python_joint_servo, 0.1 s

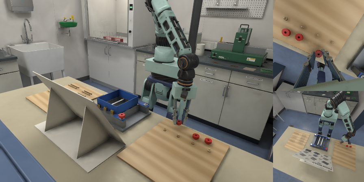R joints -13 49 38 105 -45 42 36, 390 327 56, 1 0 -100, 66 -75 0, 28. Torso joints 441. Base. Camera 1103 628 521, -72 -57 -40, -63 77 3
arm.servo_j([-0.233, 0.857, 0.665, 1.836, -0.784, 0.728, 0.628])
arm.gripper.move(0.028)
torso.move(0.441)
base.move(0.000, 0.000, 0.000)

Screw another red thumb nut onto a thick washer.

arm.servo_j([-0.197, 0.793, 0.713, 1.841, -0.727, 0.786, 0.580])
arm.gripper.move(0.001)
